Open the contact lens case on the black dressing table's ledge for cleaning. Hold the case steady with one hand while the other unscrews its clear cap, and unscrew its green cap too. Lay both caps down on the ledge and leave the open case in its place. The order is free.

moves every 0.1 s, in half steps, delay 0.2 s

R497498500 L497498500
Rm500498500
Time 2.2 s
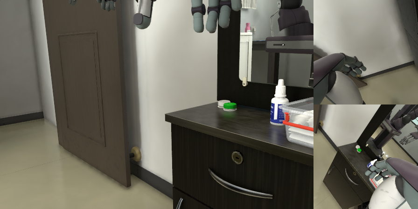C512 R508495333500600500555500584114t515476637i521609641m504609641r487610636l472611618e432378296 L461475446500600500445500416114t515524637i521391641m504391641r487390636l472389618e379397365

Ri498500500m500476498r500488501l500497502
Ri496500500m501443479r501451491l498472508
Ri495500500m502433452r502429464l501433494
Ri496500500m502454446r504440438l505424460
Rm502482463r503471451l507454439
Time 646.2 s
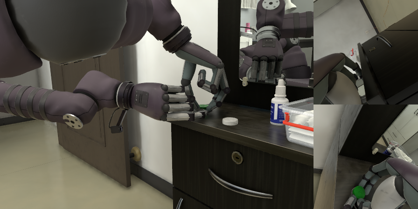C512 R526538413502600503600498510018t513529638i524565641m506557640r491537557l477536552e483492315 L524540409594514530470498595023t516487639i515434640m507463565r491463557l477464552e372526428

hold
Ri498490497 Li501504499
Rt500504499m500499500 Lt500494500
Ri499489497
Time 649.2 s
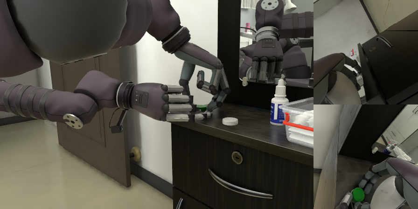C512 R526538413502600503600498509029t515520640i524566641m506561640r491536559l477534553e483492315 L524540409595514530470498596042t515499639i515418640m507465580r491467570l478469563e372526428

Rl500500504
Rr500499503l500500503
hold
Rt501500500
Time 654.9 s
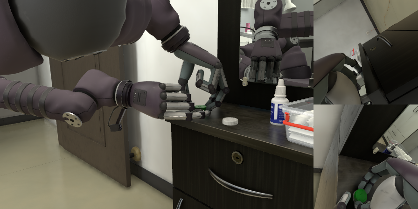C512 R526538414501600503599499511023t515522639i524561641m506560640r491537558l477535552e482492316 L523539410595514529471499596046t515501639i515415640m507465580r491467570l478469563e371524430

R500498497500484500500t500511498i498493498m500496498 L500498492
Rt500512497m500495498 L498498493
Rt500510498i499493498m500496499 L498498496
hold
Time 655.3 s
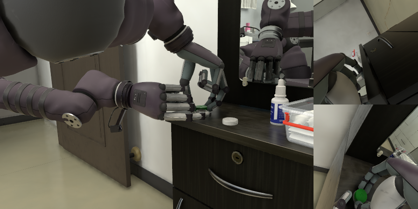C512 R526538414500600503597499526023t515522639i524561641m506560640r491537558l477535552e483492311 L523539409595514528472499596046t515501639i515415640m507465580r491467570l478469563e372524429

L497498500499500499500
hold
hold
hold
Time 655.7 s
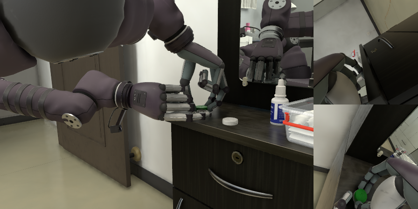C512 R526538413500600503597499526023t515522639i524561641m506560641r491537558l477535552e483492311 L523539408595514528472500596046t515501639i515415640m507465580r491467570l478469563e371525429

Rt501518495i498490496m500492496r500499501l501500501 L499498499
Rt502527492i497485494m499487494
Rt503528491i497484494
Rt503529491i497484494m499487494r500501499
Rl499500499
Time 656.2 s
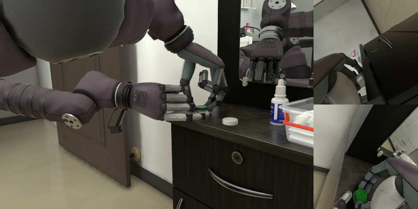C512 R526538413500600503597499526022t515523639i524560641m506560640r491536559l477535552e483492311 L523539408595514528472500596046t515501639i515415640m507465580r491467570l478469563e371525429

hold
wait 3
L500498497501496501500t500496500i500505500
L503498497504492501500
Lt500496500i500505500
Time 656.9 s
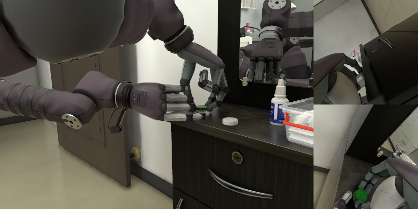C512 R526538413500600503597499526022t515523639i523560641m505559640r491537558l477535552e483492311 L523539408595514528472500596046t515501639i515415640m507465580r491467570l478469563e371525429

L500498500503494500500t500497500i500505500
hold
Li500504500
Lt500498500i500504500
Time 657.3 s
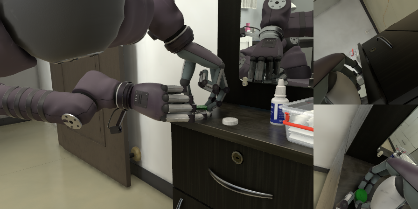C512 R526538413500600503597499526022t515523639i523560641m505559640r491537558l477535552e483492311 L523539408594514531469498595037t515496639i515422640m507465580r491467570l478469563e372530428

Lt500498500i500504500
Lt500497500i500499500
Lt500497500
Rt501528491i498483494m500488495 Lt500497500
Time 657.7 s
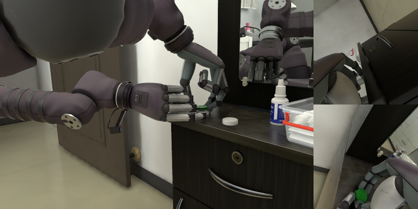C512 R526538414500600503597499526022t515523639i523560641m505559640r491537558l477535552e483492311 L523539408594514532468498595033t515493639i515426640m507465580r491467570l478469563e372530427

Lt500496500
Lt500501500i500501500
Lt500496500i500506499m500500499r500500499l500500499
Lt500494500i500509499m500500496r500500497l500499497
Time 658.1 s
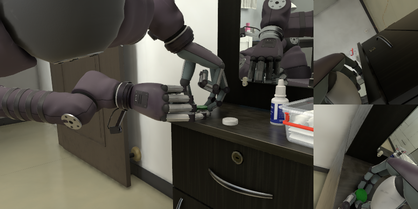C512 R526538413500600503597499526021t514524639i525560641m505559640r491537558l477535552e483492311 L523539409594514532468498595032t515491639i515423640m507465580r491467570l478469563e372530427

Lt500492500r500500496
Rt503529490i496482492m501486494 Lt500491499i500509498m500500496r500500496l500499497
Rt504533488i495480491m500484493 Lt500490499i501510498m500500496r500499496l500499497
Rt504537486i495478490m500483492 Lt500489499i501512498m500500496r500499497l500499497
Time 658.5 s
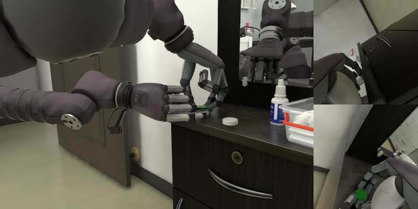C512 R526538413501600503597499525021t514524639i525560641m505559640r491537558l477535552e483492311 L523539408594514532468498595030t515490640i515425640m507465576r491467567l478468560e372530427

Rt504539485i495477490m499482491 Lt500488499i501513498m500500496r500499497l500499497
Rt504536487i496478491m500484493 Lt500487499i501514497m500499497r500499497l500499497
Rt504536486i495478490m500483492 Lt500485498i501515496m500499497
R496498499500498500500t505542483i494475489m500481491 Lt501483498i502516496r500499498l500499498
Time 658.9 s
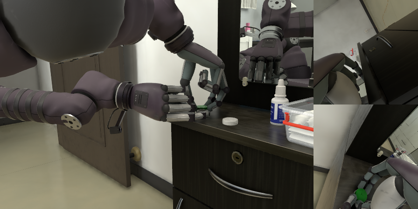C512 R526538414501600503597499525020t515524639i525560641m505559640r491537558l477535552e483492311 L523539408594514532468498595029t515489639i515426640m507464571r491466563l477466556e372530427

R496498499500494500500t504542482i494475488m500481490
R494498500500490500500i495474488e503512497 Lt501482498i502518496m500499498r500499498l500499499
R496498502500490500500t504542482e503512497
R496498502500490500500e501506496
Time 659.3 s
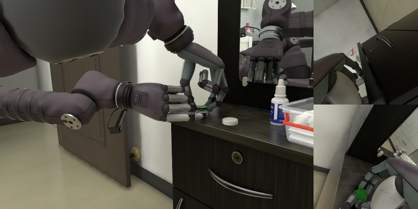C512 R526538413500600503596499527020t515525639i524561641m504559640r491537558l477535552e483492311 L523539408594514532468498595029t515489640i516427640m507463568r491465560l477465553e372530427

Re500500497 Lt501481497m500500498r500499499l500500499
hold
hold
hold
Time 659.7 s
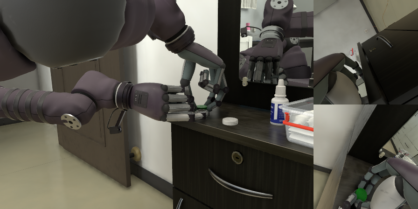C512 R526538414500600503595499531020t516525639i525561641m505558640r491537558l477535552e483493310 L523539409594514532468498595029t515489640i516427640m507463566r491464558l477465553e372531427

Lt501474495i501525492
L500498497t501473495i501526492
L501498496t502471494i502528491
Lt502471494i503529491
Rt501542482i495473487m501481491
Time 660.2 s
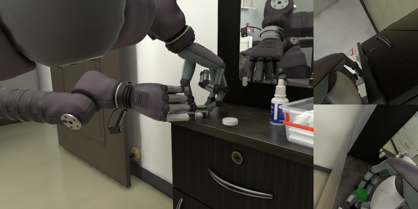C512 R526538414500600503595499531020t517525639i525561641m505558640r491537558l477535552e483493310 L523539409594514532468498595028t515488639i514428640m507463566r491464558l477465552e372531427

Lt501470494
hold
hold
R492498503t502547478i490471485m499479489
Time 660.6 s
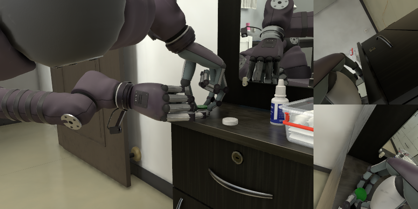C512 R526538413500600503595499531019t517525639i528560641m506559640r491537558l477535552e483493310 L523539409593514533467498594028t516488640i515428641m507463566r491464558l477465552e372531427

R492498506t503550475i490469484m499477488
Rt503551474i489468483m499476487
R492498506 L501498496
R490498505t504551473
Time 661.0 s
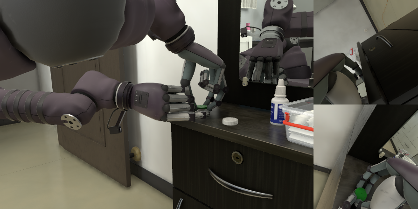C512 R526538414500600503595499530019t517525639i527560641m507559640r491537558l477535552e483492310 L523539409593514533467498594028t516488640i515429641m507463566r491464558l477465552e372532427

hold
hold
Lt502459488i504537484
L504498493t502457487i504539482
L505498491t502456487i505540482
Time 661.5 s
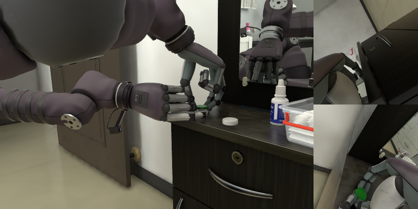C512 R526538414500600503595499530020t517525639i526560641m510560640r491537558l477535552e483492310 L523539409593514533467498594028t516489640i515429641m507463566r491464558l477465552e372532427

L507498490
hold
hold
L504500490
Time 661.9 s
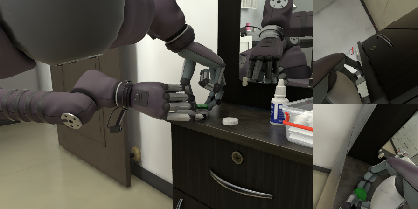C512 R526538414501600503595499530020t517526639i526561641m510561641r491537558l477535552e483492310 L523539409593514533466499594027t515488639i519430640m507463566r491464558l477465552e372532427

hold
R489500506500496500500
Lt504456487
R487500505500494500500t504552473i492466482m495472485
R487500505501492499500
R487500505501490499500
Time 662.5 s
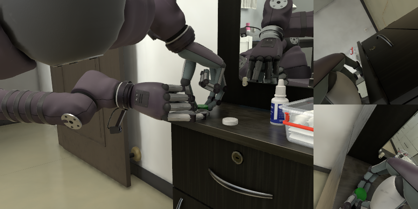C512 R526538414501600503595498530020t517526639i526561641m510561641r491537558l477535552e483492311 L524539409593514534466499594027t516488640i519430640m507463566r491464558l477465552e372532426

R487500505501488499500t504551471i493466483m500471483
R487500505501488499500t502549472i493463482 Li500533485
hold
hold
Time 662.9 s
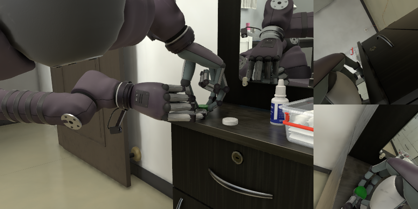C512 R526538414502600503594497534018t520530638i526566642m504559641r491537558l477535552e483493309 L524539408593514533467499594023t516487640i519436639m507463566r491464558l477465552e372532426

R487500505t500547474i492460481
Lt502457487i498531485
Rt502546474i490452477m499472484 Lt504455486i499531485
Rt501542477i492456481m499474485 Lt504458487i497529486
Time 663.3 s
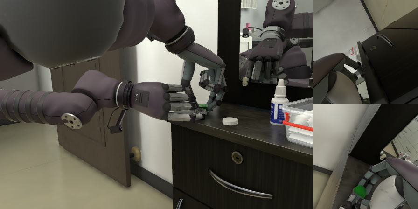C512 R526538414502600504593496535014t519534637i526570643m505556640r491537558l477535552e483493309 L523539408593513533467499594016t514484639i521442637m507463566r491464558l477465552e372532427

R488502508500500500500t500535483i492458484m500484492r500500499 Lt503463490i495524490r500500499
R490500508t498528488i492460486m500494498l500501499 Lt506468492i501521491
R490500508501502501500t496521492i494463488m500498500 L501498490t507470493i502519492
R490502508501504501500t495514495i495466490m500501502 Lt505472494i500517493
